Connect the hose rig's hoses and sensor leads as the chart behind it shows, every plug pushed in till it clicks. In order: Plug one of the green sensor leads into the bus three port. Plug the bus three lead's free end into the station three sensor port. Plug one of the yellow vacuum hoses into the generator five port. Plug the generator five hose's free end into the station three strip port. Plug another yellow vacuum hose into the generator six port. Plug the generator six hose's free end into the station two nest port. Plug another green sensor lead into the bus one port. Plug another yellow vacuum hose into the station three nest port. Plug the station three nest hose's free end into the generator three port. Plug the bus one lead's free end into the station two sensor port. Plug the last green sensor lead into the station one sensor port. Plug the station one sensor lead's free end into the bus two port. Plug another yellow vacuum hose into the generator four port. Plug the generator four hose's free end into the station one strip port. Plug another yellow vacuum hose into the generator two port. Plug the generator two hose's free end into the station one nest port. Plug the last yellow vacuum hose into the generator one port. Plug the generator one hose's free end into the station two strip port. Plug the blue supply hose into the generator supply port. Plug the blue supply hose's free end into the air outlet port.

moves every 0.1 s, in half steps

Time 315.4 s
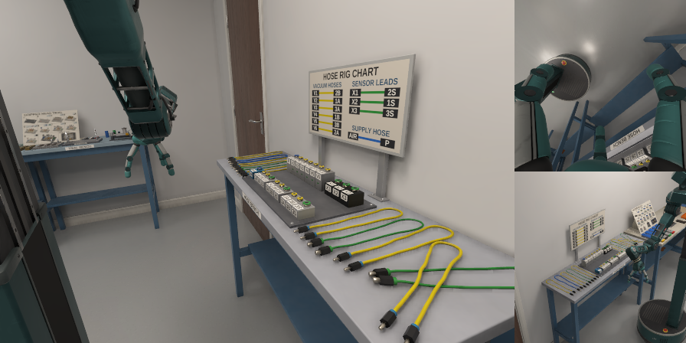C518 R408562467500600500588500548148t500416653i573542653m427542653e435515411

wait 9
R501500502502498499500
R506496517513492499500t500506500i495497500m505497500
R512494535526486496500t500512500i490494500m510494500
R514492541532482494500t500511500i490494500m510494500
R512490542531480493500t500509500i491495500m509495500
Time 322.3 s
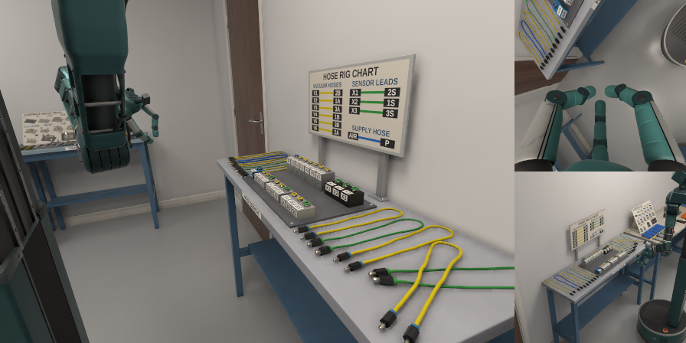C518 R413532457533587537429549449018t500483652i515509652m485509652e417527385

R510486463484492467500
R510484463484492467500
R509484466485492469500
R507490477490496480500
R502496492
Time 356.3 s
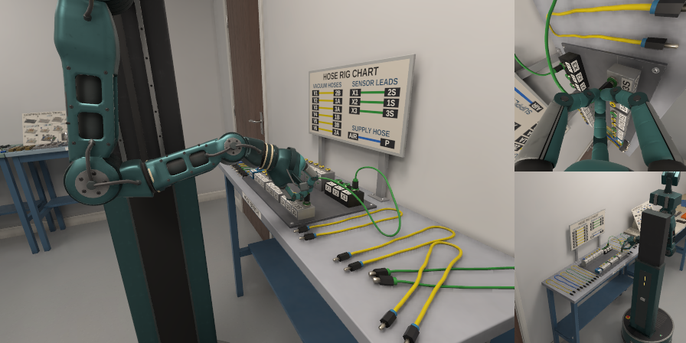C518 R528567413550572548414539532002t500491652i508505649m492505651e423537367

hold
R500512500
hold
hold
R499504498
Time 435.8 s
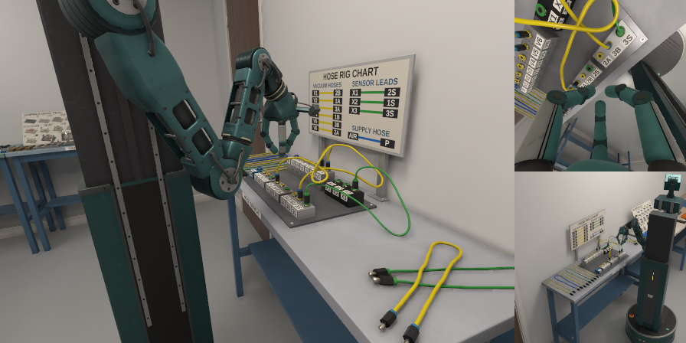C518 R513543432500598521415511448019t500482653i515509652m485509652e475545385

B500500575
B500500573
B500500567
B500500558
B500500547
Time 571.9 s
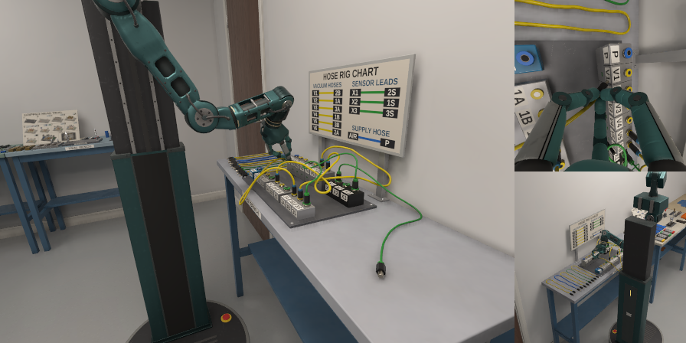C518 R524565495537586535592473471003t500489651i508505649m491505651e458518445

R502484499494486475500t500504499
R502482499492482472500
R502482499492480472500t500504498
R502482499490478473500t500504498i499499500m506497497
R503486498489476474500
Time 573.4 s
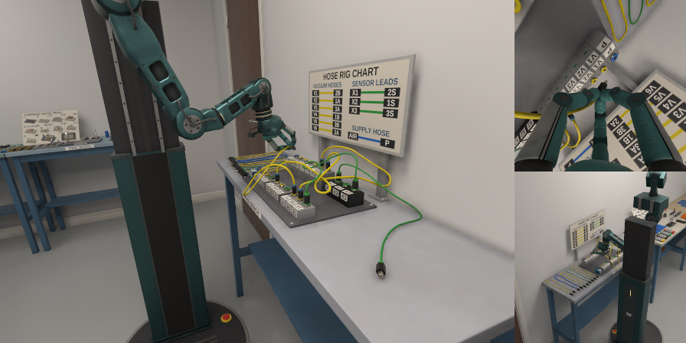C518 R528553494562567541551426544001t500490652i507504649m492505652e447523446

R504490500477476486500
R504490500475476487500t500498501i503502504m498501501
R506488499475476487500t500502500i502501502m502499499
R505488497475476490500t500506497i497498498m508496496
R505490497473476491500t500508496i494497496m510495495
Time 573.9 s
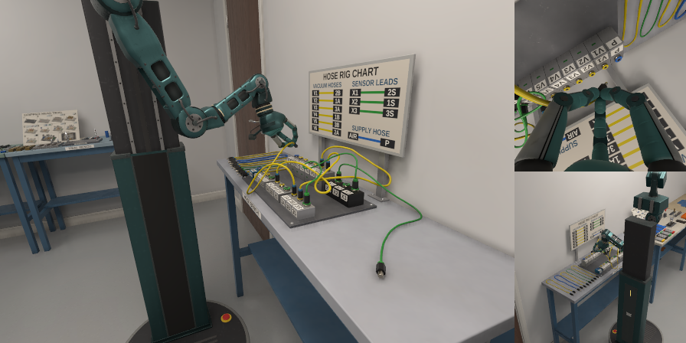C518 R529550493560569540530434569003t500490652i507504651m491505652e448522449

R506490499473476491500t500506497i496498498m508495496
R506490499472476494500t500505498i498499499m507496497
R506490499471478495500
R508490497472478496500t500501500i503502502m501499500
R510490496470478497500t500505497i497498499m507496496
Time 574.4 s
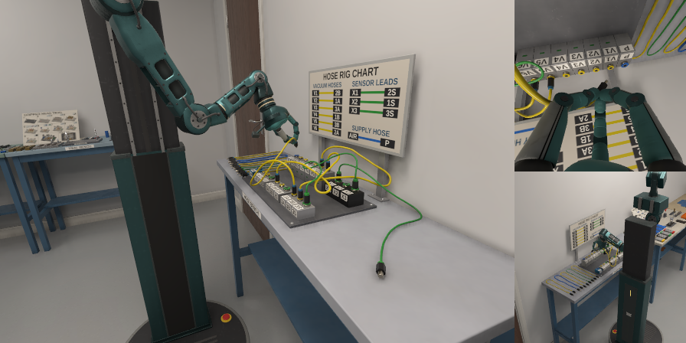C518 R531548493556576534509454588002t500490653i507504650m491505653e450520453

R510488496471478499500t500506497
R511490495471480502500t500504498i499499499m505497497
R513492494470480505500m504498498
R515494493470482509500
R516496492470482509500
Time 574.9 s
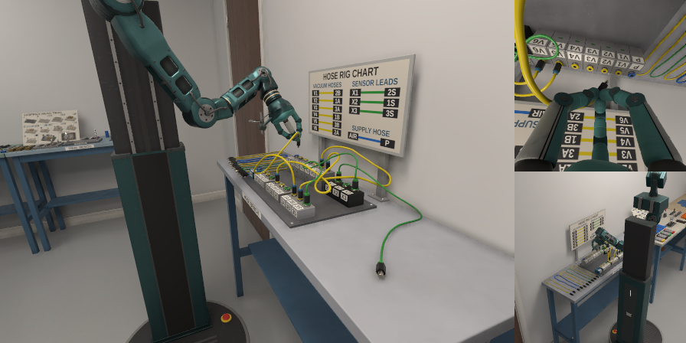C518 R534546491547585522492480598002t500490652i507504650m491505652e456516458

R516498492474478504500i499499500m505497498
R514500492479472497500
R513502490481470493500m505497497
R511504491482470490500
R512506493484470489500m504497498
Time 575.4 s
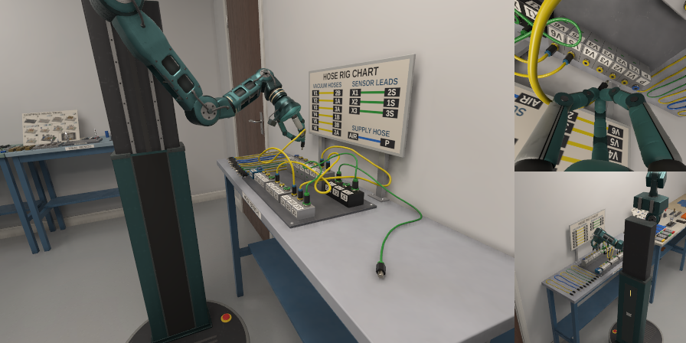C518 R537546489544588515471499596002t500490653i507504651m491505652e456515458

R510510494484468489500
R507514496484468489500
R503518498484468489500
R504518500485470488500
R504518500486472490500
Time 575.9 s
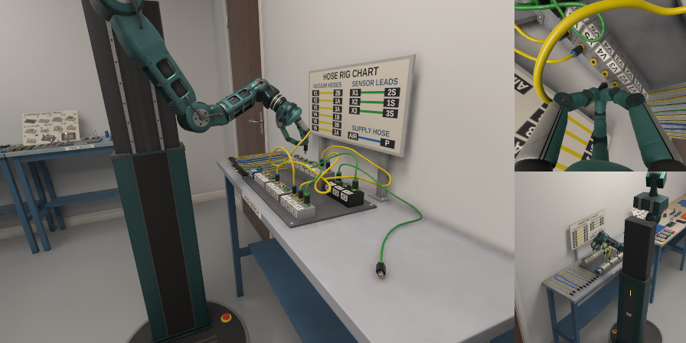C518 R540550487549586515443518580002t500490653i507504651m491505652e451520454

R506516501487476491500
R512514504490480492500
R521514508494488494500
R524514509496494498500
R516508507
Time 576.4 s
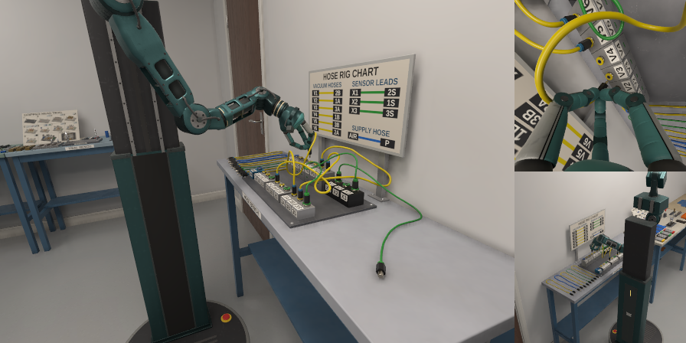C518 R544554489551585516433528568002t500490653i507504651m491505652e450520453

R506502501
hold
hold
hold
hold
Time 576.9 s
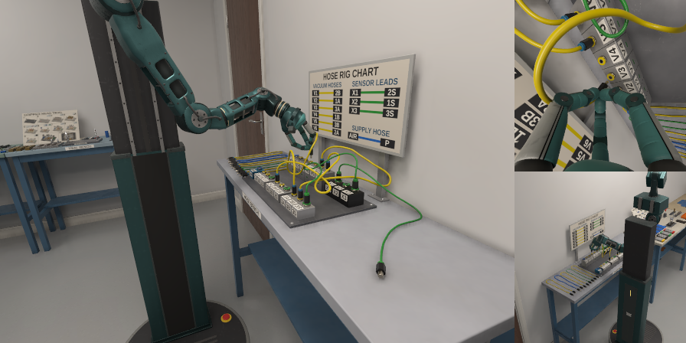C518 R544554489551585516432528568002t500490653i507504651m491505652e451520453

hold
hold
R499506503493502504500
R499512503486504508500
R499514503490504506500
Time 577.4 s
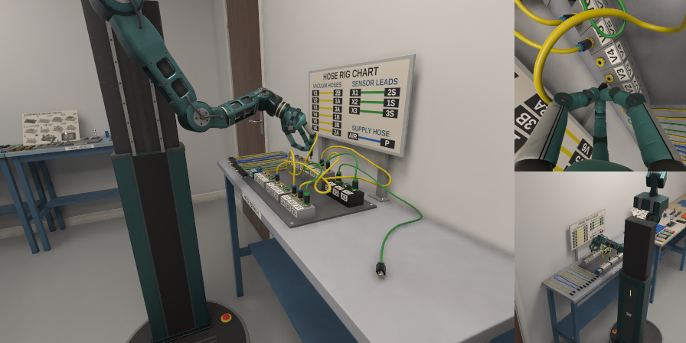C518 R544556489549587511433529568002t500490653i507504651m491505652e452518455

R501510502
R500510500
R499508498
R497510499
R497514499
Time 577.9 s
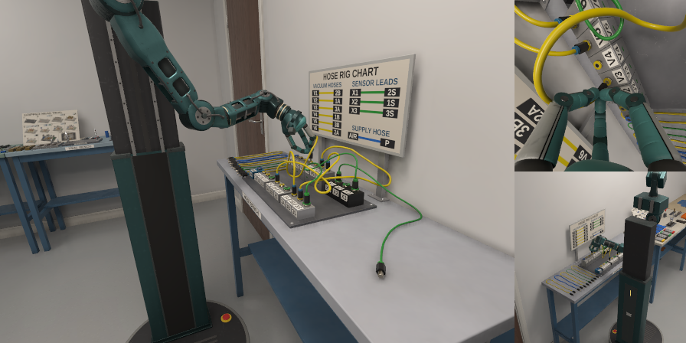C518 R544558489548587510433529568002t500490652i507504651m491505652e453518456

R497516499
R499520498
R499522498i498499499m505497497
R501518497t500505498i497498499m506496497
R499518498t500506497i496498498m507496496
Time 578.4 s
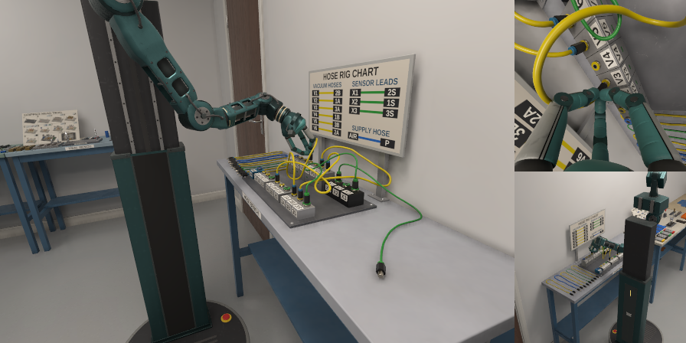C518 R544559490549587510433530568001t500490652i506504651m491505652e452518456

hold
hold
R499506498
R498498497496498505500
R501496497494492513500t500503499i500500499m504497498
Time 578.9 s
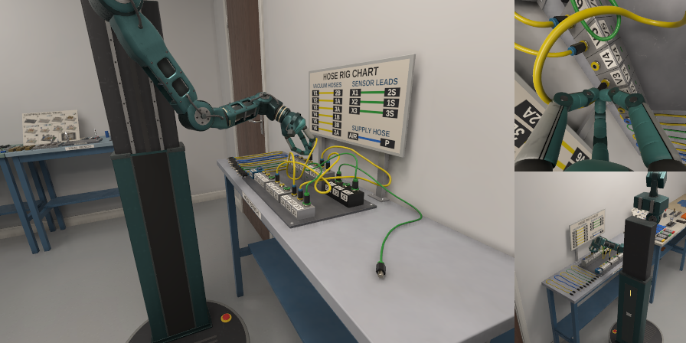C518 R544559489548587510433530568001t500490652i506503650m491505652e452518456

R503494498492484521500t500498500i504502501m499500500
R507494500491480524500t500495500i507504502m496502500
R508494502491480524500t500495500m496503500
R511492503490482525500t500496500
R511492503490482525500t500497500
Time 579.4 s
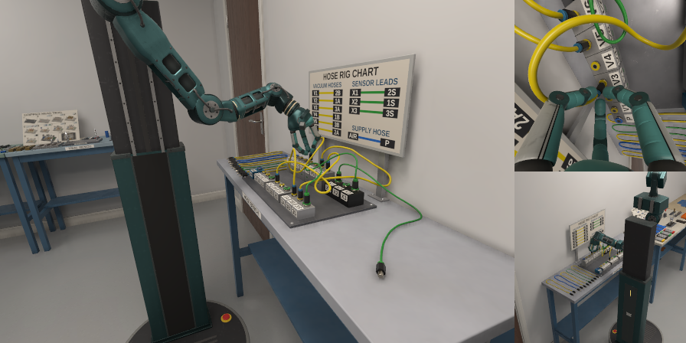C518 R545558489529595509419520555011t500485652i512507652m488507652e461513458

R510494505490480525500
R509496504490480525500t500502500i498499500m502499500
R508494502491480524500t500504500i497498500m504498500
R507496500493482523500t500504500
R503498501495490515500t500503499i495497498m504498498
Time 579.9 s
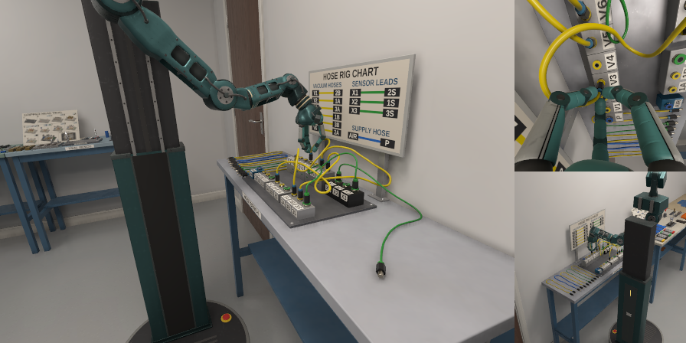C518 R547557490503600502407502537008t500487652i510506652m490506652e472503461

R501500502t500512494i484491491m515491491
R498502501t500502499i498499499m502499499
R497504499t500508497i493496496m510494495
R497506499t500514492i486492490m518490488
R499508498t500516491i483490488m520488486
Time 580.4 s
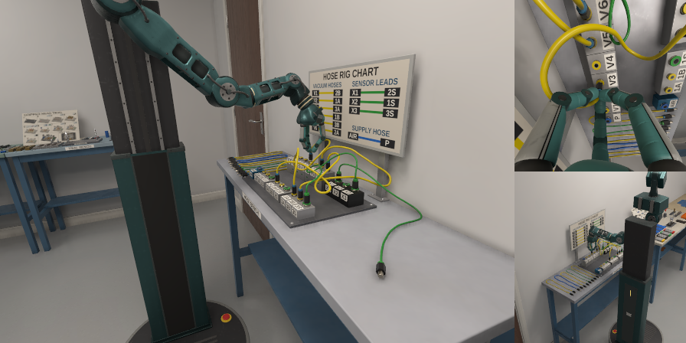C518 R547558490501600502407501536001t500489652i505503650m492505651e473502462

R499514498t500515492i485492490m518490488
R499522498t500514493i487492491m517490489
R497526499t500513493m516491489
R494532499i488493492m515491490
R493536497
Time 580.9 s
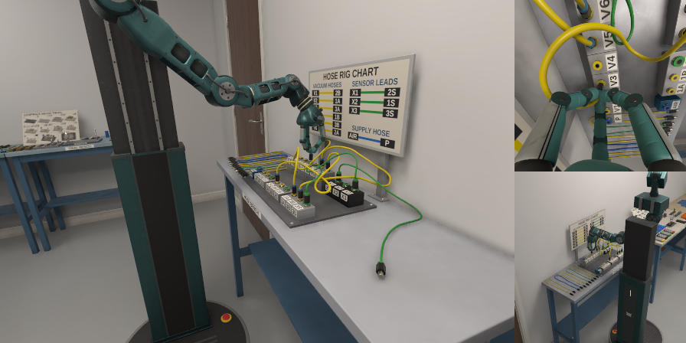C518 R547558490503600502407502536000t500489651i504502649m492504651e473502462

R493538497t500514493i487492491m517490489
R492538495t500516492i484491489m519489487
Rt500517491i483490488m520488486
Ri482490487m521488485
hold
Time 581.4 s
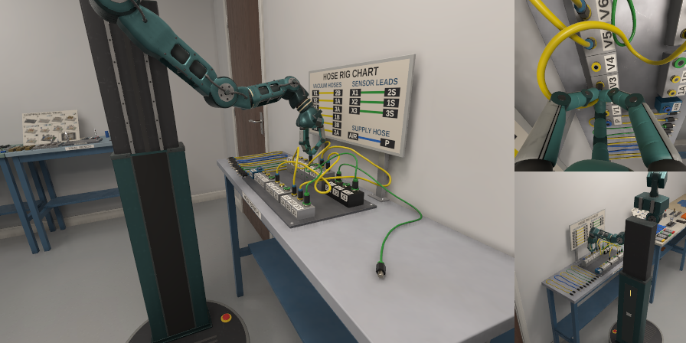C518 R547560490503600502407502536000t500489651i504503649m493504651e472503462

hold
R496526498t500518490
R500512500
R502498503
R504496502t500512494i488493492m515492490
R501494502t500502498i500500499m502499497
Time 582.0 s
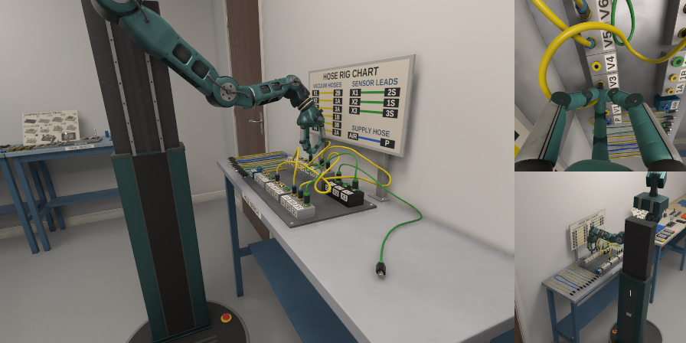C518 R547559490501600501407500536000t500489651i505503649m493504651e473502462

R492486495t500495501i509505503m493504501
R487474491t500494501i511506503m492504501
R485458488502498496500t500495501i510506503m493504502
R481448484506498494500t500496500i505503501m497502501
R476438480510500489500t500498500i501501500
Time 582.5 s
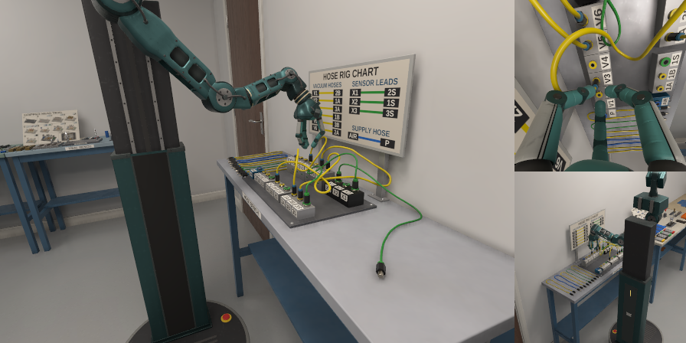C518 R544551488504600504406502535019t500482652i515509652m484509652e469507459

R475430478512502485500t500501500
R475426478514502484500
R476428480510500486500
R485454488506500494500
R495486496502500499500
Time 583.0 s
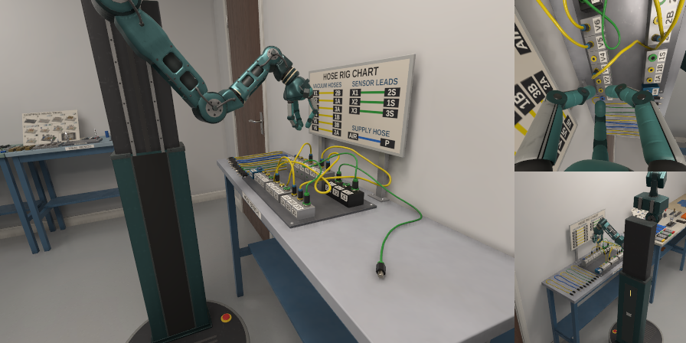C518 R538533483516598513407510536019t500483652i515509652m484509652e463513454

hold
hold
hold
hold
hold
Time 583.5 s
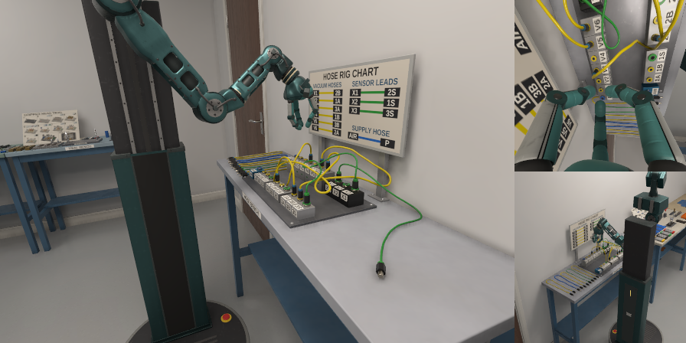C518 R538533483516598513407510536019t500483652i515509652m484509652e463513454

B502500500
B508500500
B518500500
B528500500
B537500499
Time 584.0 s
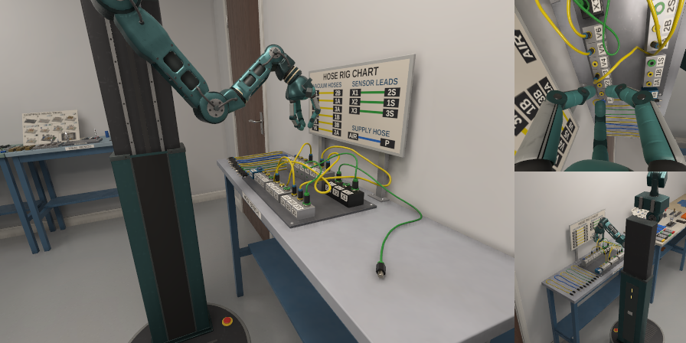C518 R540533478516598513407510536019t500483652i515509652m484509652e466513448

B545500499
B552500499
B558500499
B563500499
B567500499
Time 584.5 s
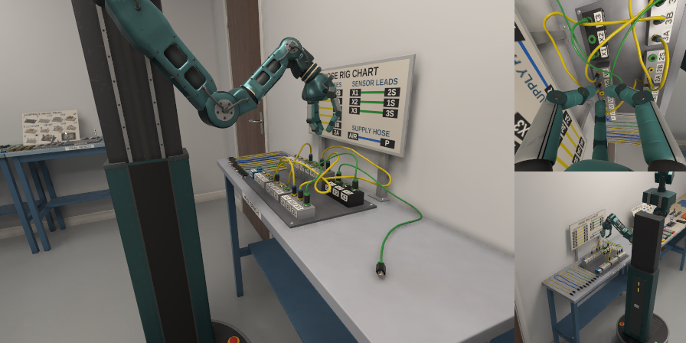C518 R550533450516598513407510537019t500483652i515509652m484509652e475513421

B569500499
B570500499
B570500499
B569500499
B566500498
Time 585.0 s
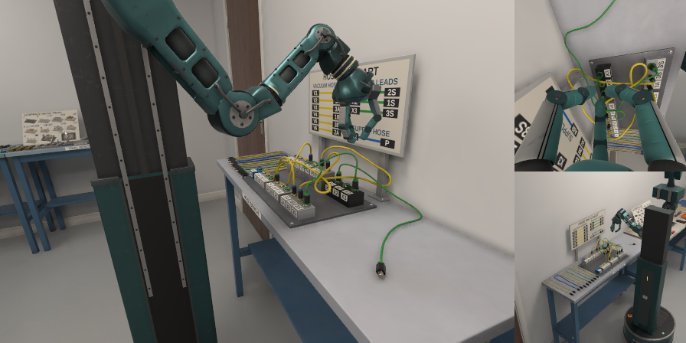C518 R563533414516598513408510537019t500483652i515509652m484509652e488513386

B561500498
B555500499
B549500499
B541500499
B532500500
